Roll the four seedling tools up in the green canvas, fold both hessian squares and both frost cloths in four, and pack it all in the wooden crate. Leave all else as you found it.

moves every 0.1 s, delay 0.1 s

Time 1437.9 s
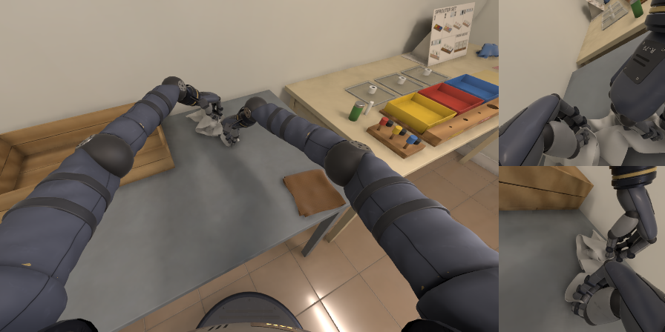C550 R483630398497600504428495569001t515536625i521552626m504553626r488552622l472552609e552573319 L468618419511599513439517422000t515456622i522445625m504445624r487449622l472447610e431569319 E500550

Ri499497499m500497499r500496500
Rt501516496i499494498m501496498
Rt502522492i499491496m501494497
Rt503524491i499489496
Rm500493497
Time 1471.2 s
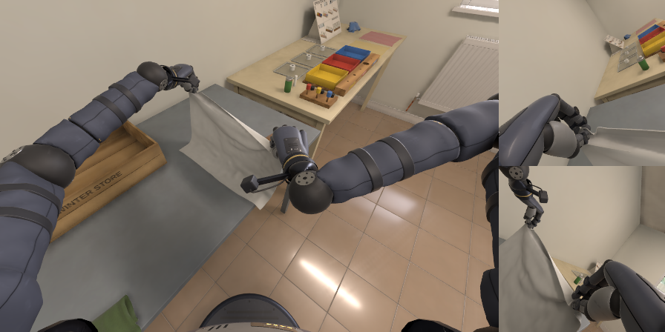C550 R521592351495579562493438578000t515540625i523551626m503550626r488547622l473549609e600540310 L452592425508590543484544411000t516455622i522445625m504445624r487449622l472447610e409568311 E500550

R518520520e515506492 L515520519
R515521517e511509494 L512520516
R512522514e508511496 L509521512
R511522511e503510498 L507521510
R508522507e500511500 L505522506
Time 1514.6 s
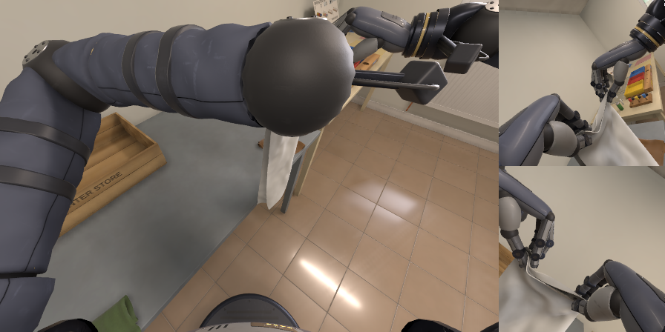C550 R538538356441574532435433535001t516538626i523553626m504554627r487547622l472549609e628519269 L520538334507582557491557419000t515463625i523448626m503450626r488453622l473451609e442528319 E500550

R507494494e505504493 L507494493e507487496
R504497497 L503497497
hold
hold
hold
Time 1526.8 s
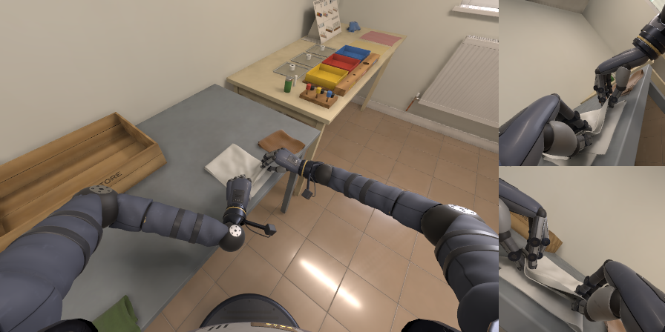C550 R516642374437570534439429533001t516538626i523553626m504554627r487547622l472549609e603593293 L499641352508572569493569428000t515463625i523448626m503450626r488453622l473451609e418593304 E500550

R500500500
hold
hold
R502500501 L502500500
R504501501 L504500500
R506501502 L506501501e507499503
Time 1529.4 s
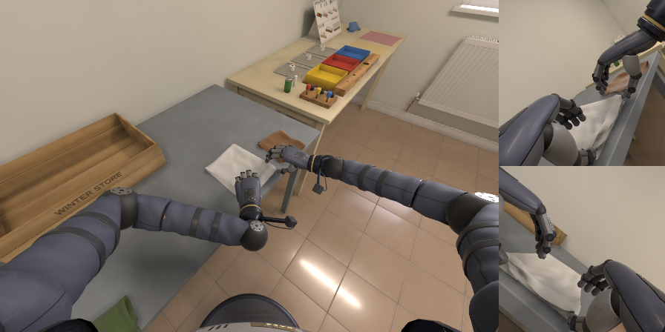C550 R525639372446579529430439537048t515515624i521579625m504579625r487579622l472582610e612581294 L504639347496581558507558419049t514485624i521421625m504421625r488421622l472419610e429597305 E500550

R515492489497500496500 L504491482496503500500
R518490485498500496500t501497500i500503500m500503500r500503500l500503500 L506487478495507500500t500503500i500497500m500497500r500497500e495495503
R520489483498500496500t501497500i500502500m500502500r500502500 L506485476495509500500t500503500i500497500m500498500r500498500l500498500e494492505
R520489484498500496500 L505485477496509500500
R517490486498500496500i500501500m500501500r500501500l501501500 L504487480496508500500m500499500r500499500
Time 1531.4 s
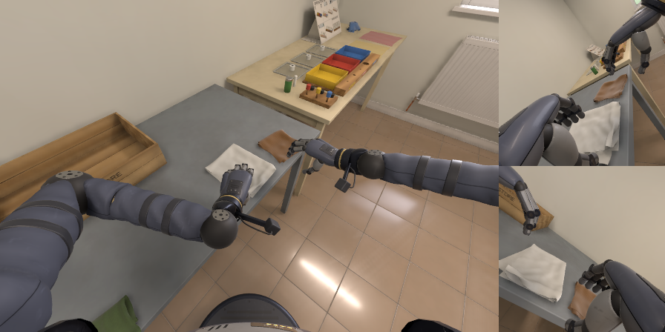C550 R542618362466588533440453564059t515509624i521584625m504584625r487584622l473587610e628555283 L497618337509588546482547413060t515491624i521416625m504416625r488416622l472413610e407581306 E500550

R501477501499516499500 L478481516500505500500e468474491
R501477501498517499500 L478481516501505500500e469475488
R501477501498517499500 L478482515500505500500e470477485
R500477501499516498500 L477482515500505500500e471476483
R500477502499516498500 L477481516500505500500
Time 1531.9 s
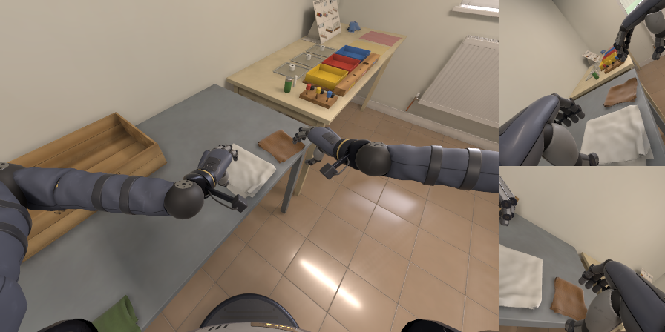C550 R543607362478590539460456580059t515509624i521584625m504584625r487584622l473587610e628548283 L486609345513588545474547415060t515491624i521416625m504416625r488416622l472413610e393570301 E500550

R501477502498516499500 L477481516500505500500
R501478502498516499500 L478482516500505499500
R501479502499515499500e490484512 L479483515500504499500
R501481501499514499500e489485512 L481484514500504500500
R500485501499511499500 L485487511500503500500
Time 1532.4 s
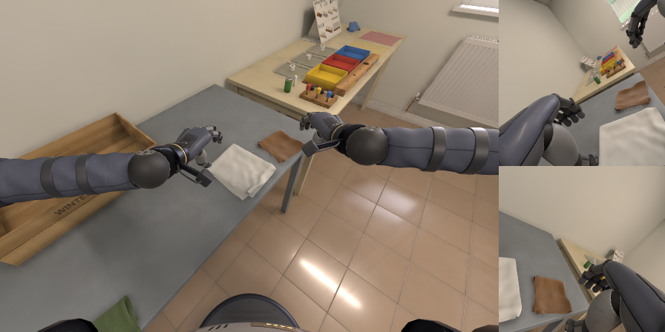C550 R545594363493591541487459590059t515509624i521584625m504584625r487584622l473587610e623540289 L473598355518588543466547418060t515491624i521416625m504416625r488416622l472413610e379557288 E500550

R500489501499507499500 L490491507500502500500
R501494501500504499500 L495496504
L499499501
hold
hold
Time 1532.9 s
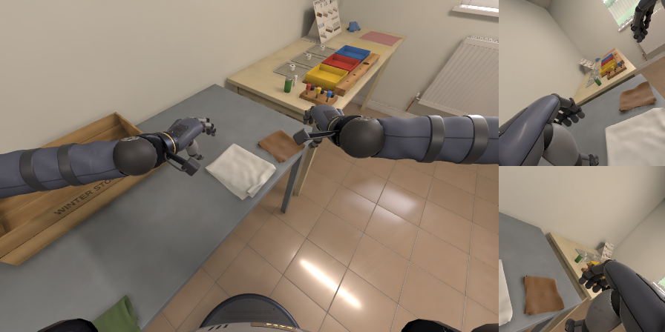C550 R545591364497591541494459591059t515509624i521584625m504584625r487584622l473587610e621538291 L470596356519588543465547419060t515491624i521416625m504416625r488416622l472413610e377555286 E500550

B499500501
B493500508
B483500522
R499498497 L498499497 B471499538
R497497495 B460498552
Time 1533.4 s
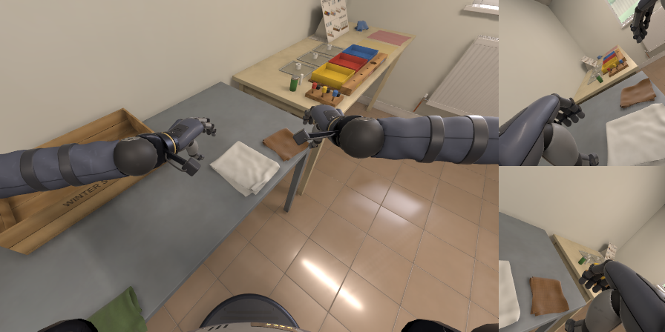C550 R545591363497592540493460591059t515509624i521584625m504584625r487584622l473587610e621538290 L470596356519589542465546419060t515491624i521416625m504416625r488416622l472413610e377555284 E500550

B451497561
R498498498 L499498497 B446497566
R501499499500499500500 B444497567
R502500500 B445497567
L501500500 B449497563
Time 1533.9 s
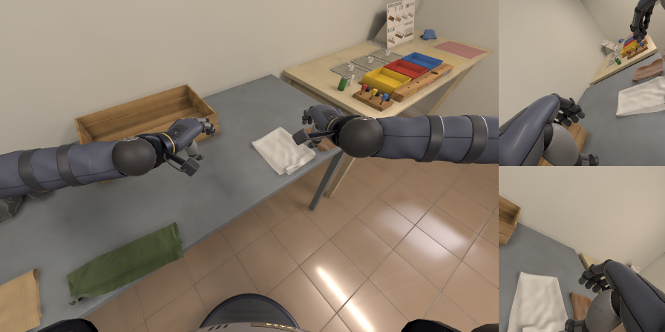C550 R544591364497591540492459591059t515509624i521584625m504584625r487584622l473587610e623538292 L470596356519588543465547419060t515491624i521416625m504416625r488416622l472413610e379555292 E500550

B456497555
R501501501 B465498542
L502501503 B476499527
B488499512
R504502503 L504501503 B497500507
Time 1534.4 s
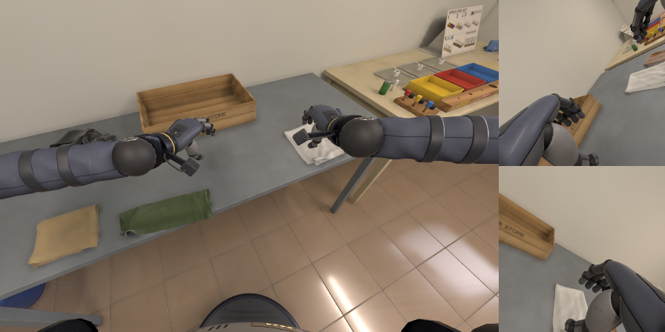C550 R544590364497591541492459591059t515509624i521584625m504584625r487584622l473587610e621538293 L470595357519588543465547419060t515491624i521416625m504416625r488416622l472413610e377555287 E500550

R502502503 L502502503 B501500512
R499501501500501500500 B502500524
R497499499 L497500499 B501500536
R497499499500500500500 B501500545
L498499499 B501500554
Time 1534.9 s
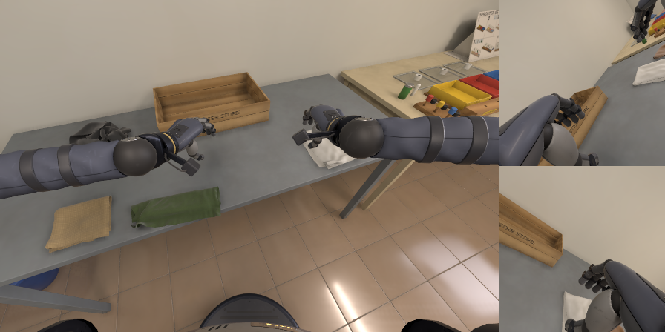C550 R545591364497591541493459591059t515509624i521584625m504584625r487584622l473587610e622538289 L470596356519588543465547419060t515491624i521416625m504416625r488416622l472413610e378555288 E500550

R500500500 B501500561
B501500567
R498499500 B501500572
B501500575
L499500499 B501500576
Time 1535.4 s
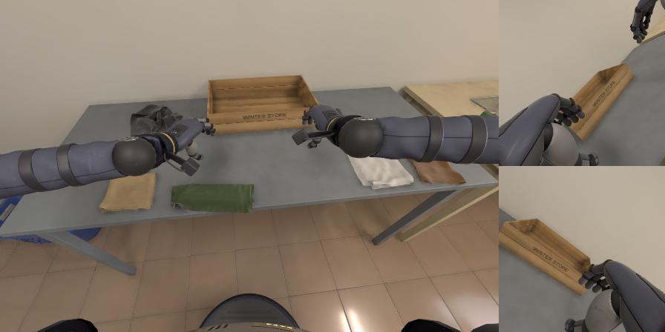C550 R544591364497591540493459591059t515509624i521584625m504584625r487584622l473587610e621538292 L470596356519588543465547419060t515491624i521416625m504416625r488416622l472413610e377555285 E500550

B501500576
B502500575
B502500572
B501500566
B501500559
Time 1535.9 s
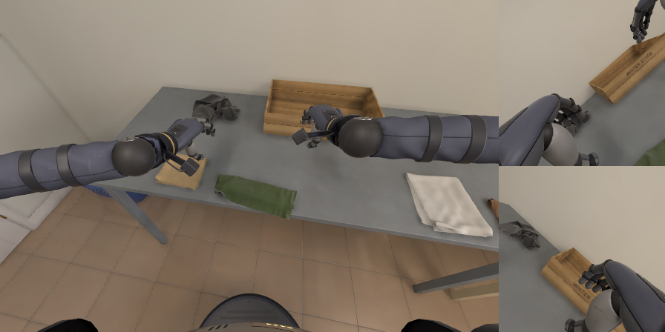C550 R544591364497591540493460591059t515509624i521584625m504584625r487584622l473587610e623538289 L469596356519588543465547419060t515491624i521416625m504416625r488416622l472413610e379555288 E500550

B501500552
R502500499 B501500543
B500500533
L502500500 B500500522
B500500511
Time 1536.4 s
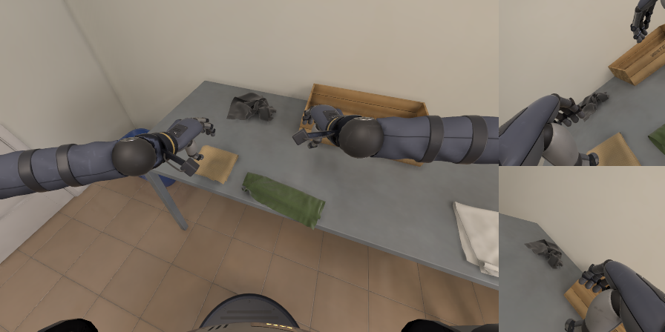C550 R545591364497591540493459591059t515509624i521584625m504584625r487584622l473587610e621538292 L470596356519588543465547419060t515491624i521416625m504416625r488416622l472413610e377555286 E500550

R502500500 L502499500 B504500506
R502500500 B514500513
B527500527
L497503505 B540501542
R496503505 B550502553
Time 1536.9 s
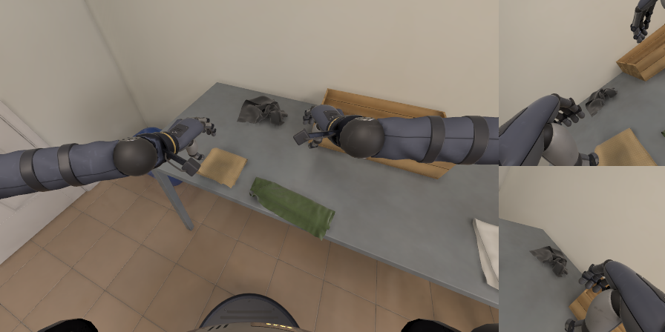C550 R545590364497591541493459591059t515509624i521584625m504584625r487584622l473587610e622538289 L470595357519588543465547419060t515491624i521416625m504416625r488416622l472413610e377555287 E500550

B556503559
B559503562
L499499498 B560503562
B558503559
B552503553
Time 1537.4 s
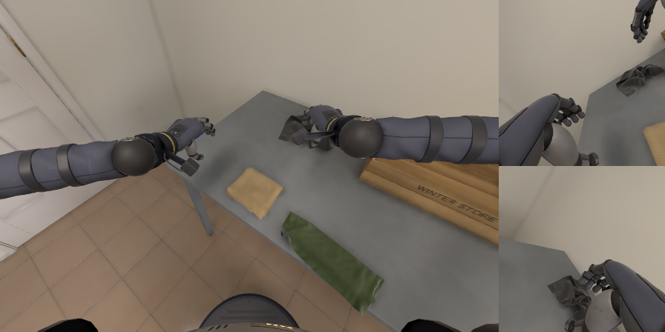C550 R544591364497591540493459591059t515509624i521584625m504584625r487584622l473587610e622538286 L469596356519588543465547419060t515491624i521416625m504416625r488416622l472413610e378555285 E500550

B542502544
R500498498 B531501531
L502497496 B518501517
R502497495
R503498496 L502498497
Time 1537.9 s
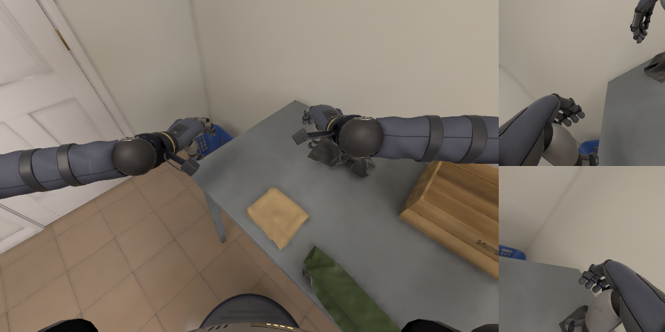C550 R545591363497592540493460591059t515509624i521584625m504584625r487584622l473587610e621538291 L470596356519588543465547419060t515491624i521416625m504416625r488416622l472413610e377555285 E500550

hold
hold
hold
L500501501
hold
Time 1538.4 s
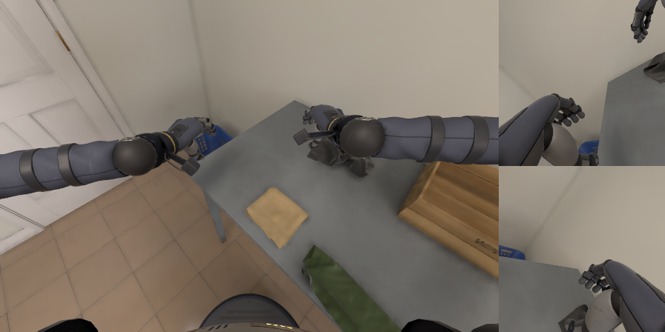C550 R545591364497591540493459591059t515509624i521584625m504584625r487584622l473587610e622538291 L470596356519588543465547419060t515491624i521416625m504416625r488416622l472413610e377555286 E500550

hold
hold
hold
R509501496499502500500
R519502491497505501500
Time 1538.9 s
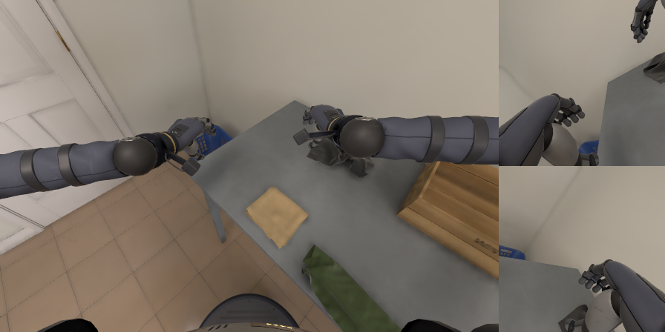C550 R546591363498592540494460591059t515509624i521584625m504584625r487584622l473587610e623538290 L470596356519588543465547419060t515491624i521416625m504416625r488416622l472413610e377555286 E500550

R528503487495507501500
R535504484494508501500
R537504483494509501500e518502471
R537504484494509501500e515501471
R537505484494509500500
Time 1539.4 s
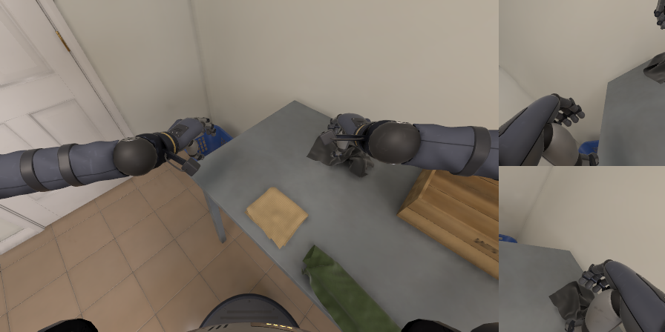C550 R565593354501595530510470595059t515509624i521584625m504584625r487584622l473587610e631540276 L470596357519588543465547419060t515491624i521416625m504416625r488416622l472413610e377555286 E500550

R537505483494509500500
R537504483494509501500
R538504484494509501500
R538505484494509501500
R537505484494509501500
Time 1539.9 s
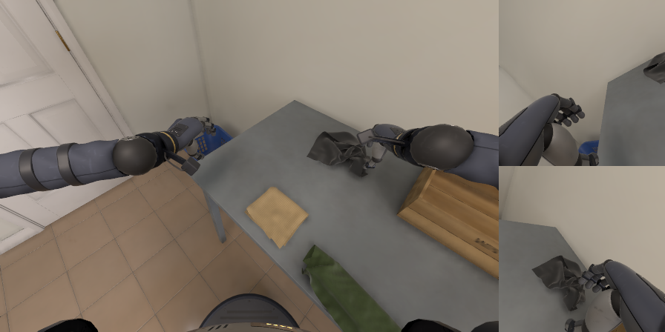C550 R586596345503598519527481594059t515509624i521584625m504584625r487584622l473587610e638545258 L470595357519588543465547419060t515491624i521416625m504416625r488416622l472413610e377555286 E500550

R534504485494509500500
R530503487495508500500
R523503490496506500500
R516502493497504500500
R508501496
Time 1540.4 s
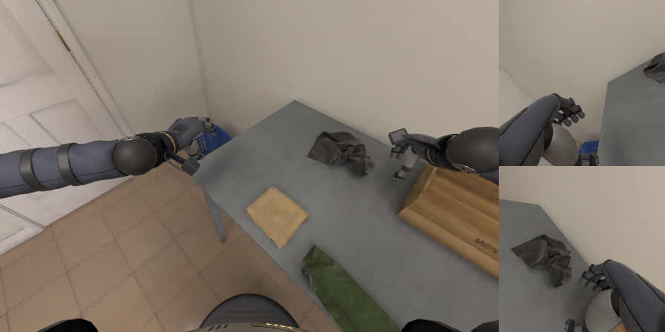C550 R600598338504599511538489592059t515509624i521584625m504584625r487584622l473587610e640549248 L470595357519588543465547419060t515491624i521416625m504416625r488416622l472413610e377555286 E500550

hold
R500500500
hold
B500500501
B500500510
B500500527
L498500500 B500500544
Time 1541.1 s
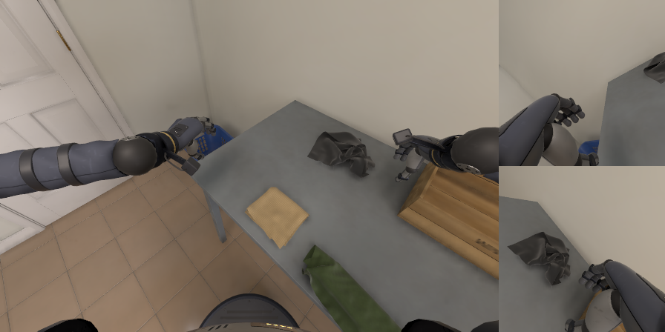C550 R601598338504599510539489591059t515509624i521584625m504584625r487584622l473587610e639549248 L470595357519588543465547419060t515491624i521416625m504416625r488416622l472413610e376555284 E500550

R497499501 B500500555
B500500560
B500500559
B499500551
B499500537
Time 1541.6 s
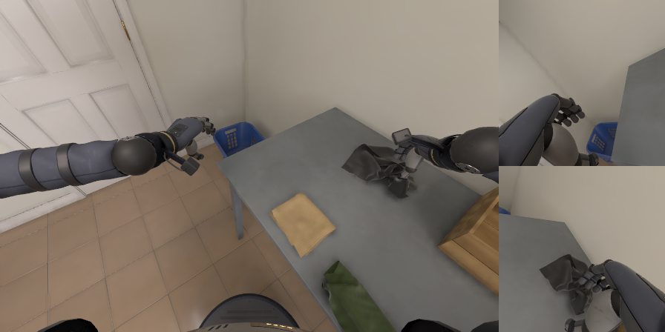C550 R601598338505599510539489591059t515509624i521584625m504584625r487584622l473587610e640549249 L470596356519588543465547419060t515491624i521416625m504416625r488416622l472413610e376555283 E500550

R501500499 B500500520
hold
R502501499 L502500501
L502500500
hold
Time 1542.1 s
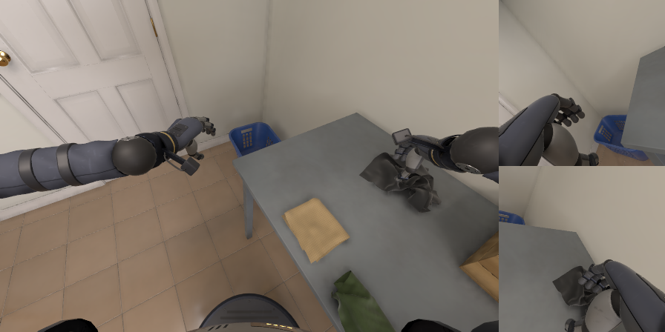C550 R602598337504599510539489591059t515509624i521584625m504584625r487584622l473587610e640549246 L470596357519588543465547419060t515491624i521416625m504416625r488416622l472413610e377555286 E500550

hold
hold
hold
hold
R499500503500504500500
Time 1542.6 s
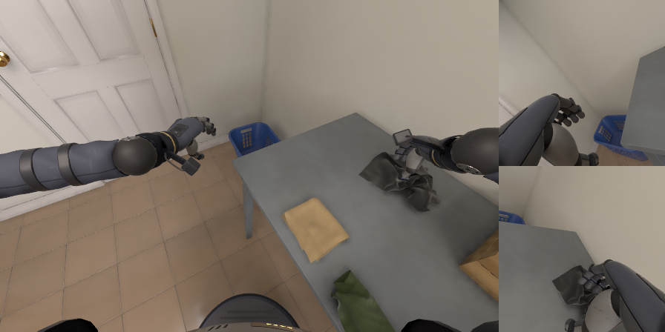C550 R602598337504599510539489591059t515509624i521584625m504584625r487584622l473587610e640549246 L470596356519588543465547419060t515491624i521416625m504416625r488416622l472413610e377555286 E500550

R496500507500509500500t500501500i500499500m500499500l500499500
R494501512500513500500
R494501515501515500500t500502500m500500501r500499500l500499500
R494502515501516500500i500499500m500499500
R495503515500517500500r500498500l500499500
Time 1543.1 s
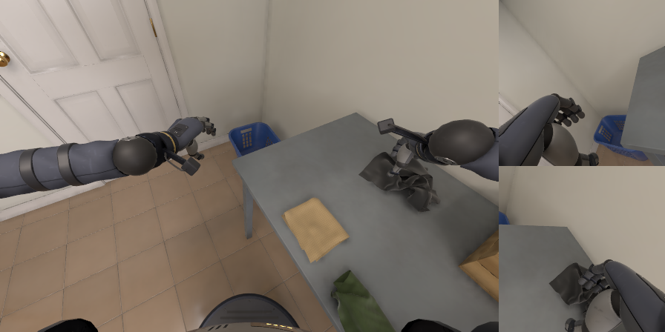C550 R599598343506599510558489581058t515511624i521583625m504584626r487584622l473585610e638545261 L470596356519588543465547419060t515491624i521416625m504416625r488416622l472413610e377555286 E500550

R496504515500517500500t500506500i500497500m500498499
R496504515500517500500t500501500i500499500m500499500r500498500l500498500
R497505514500517499500t500505500i500497500m500498500e485491532
R499506514500517499500t499500500i500499500m500500501r500498500e484494531
R500506514500517499500t500504500i500497500m500499500e484497528
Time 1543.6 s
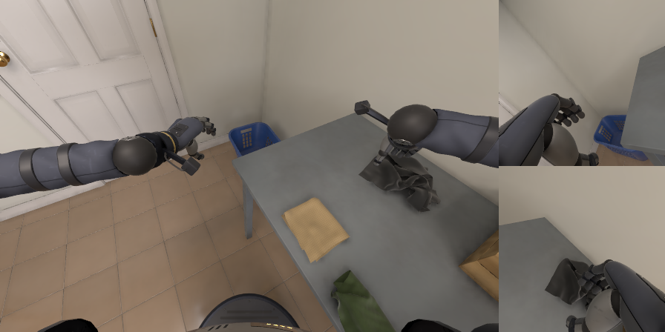C550 R598600351509599507581488557050t515515624i521580625m504581625r487581622l473583610e630541280 L470595356519588543465547419060t515491624i521416625m504416625r488416622l472413610e377555286 E500550

R500508513500517500500t500499500i500499500l500499500
R501507514500517499500m500498500r500499500
R502508513500516499500t500499500i500499500m500497500r500498500l500498500
R503509512500516499500t500505500i500497500m500499500
R504510511500517499500t500502500i500498500m500498500r500498500
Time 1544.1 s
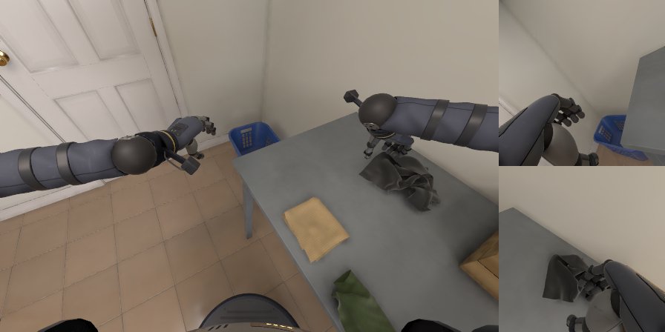C550 R598605358512599504595487528048t515515624i521579625m504579625r487579622l473581610e621541293 L470595356519588543465547419060t515491624i521416625m504416625r488416622l472413610e377555286 E500550

R504510511500517499500t500506500i500497500m500498500l500499500
R505511510500517499500t499500500i500499500m500497500r500498500
R507512510501516499500t500504500i500497500m500499500l500498500
R508514509501516499500t500499500i500499500r500498500
R509518509500517499500t500504500i500497500m500499500l500498500e483509515
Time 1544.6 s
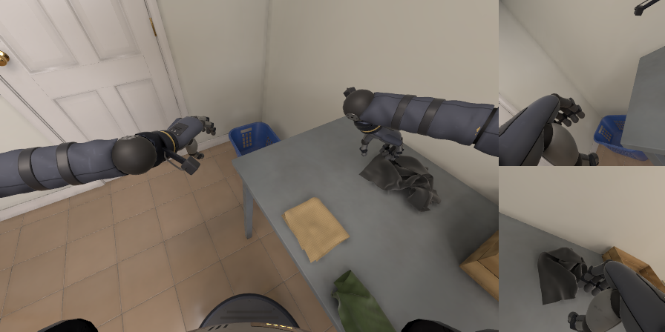C550 R601610364514599500599486499041t515520624i521575625m504576625r487577622l473580610e614545300 L470595356519588543465547419060t515491624i521416625m504416625r488416622l472413610e377555286 E500550

R509521510500517499500t500499500i500499500m500497500r500498500
R510524510500517499500t500504500i500497500m500498500l500498500
R510525510499516499500t500499500i500499500m500498500r500498500
R510524509500515499500t500504500i500498500l500498500
R509522508500513499500t500499500i500501500m499500500r500498500
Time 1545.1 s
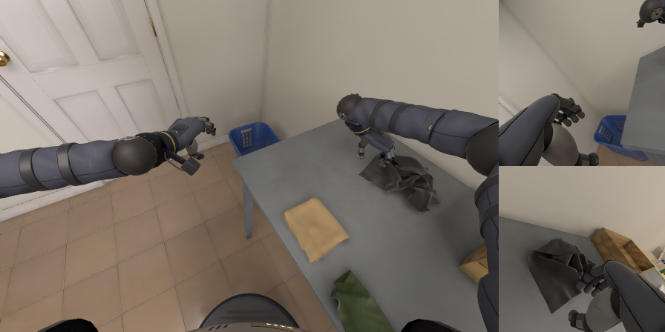C550 R607624369515599494592484465036t515522624i521572625m504574625r487574622l473577610e600556310 L470595356519588543465547419060t515491624i521416625m504416625r488416622l472413610e377555286 E500550

R508518506500510499500i500501500m500499500l500498500
R505512504500507499500
R503506502500504499500
hold
hold
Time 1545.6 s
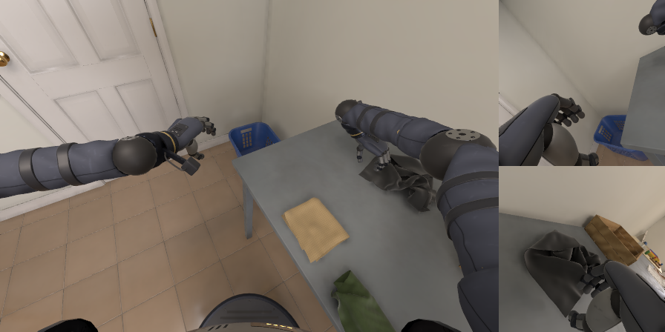C550 R610631372515598491586482452036t515521624i521573625m504573625r487572622l473575610e593562314 L470595356519588543465547419060t515491624i521416625m504416625r488416622l472413610e377555286 E500550

R501504499501500501500i500499500
R502510499t500505500i500497500m500499500r500498500l500498500
R502516498501500501500t500502500i500498500m500498500
R502518498501500502500t500505500i500497500
R503517499501500503500t500500501i500499500m500498500
